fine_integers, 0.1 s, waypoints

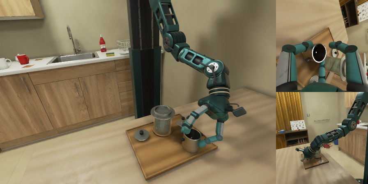R 608 -105 73, 16 -80 -57, -79 -46 41, 55, tips 0 -38 152, 26 15 151, -34 19 152. Base. Camera 861 -341 393, -86 23 -45, 29 95 -6
60754,-10507,7279,20698,-9243,6900,5456,0,-3807,15201,2590,1496,15064,-3357,1938,15205,0,0,0

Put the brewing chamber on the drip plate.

60751,-10503,7322,20698,-9244,6901,3956,0,-3073,15031,2505,1435,15040,-2483,1453,15016,-16,0,-2
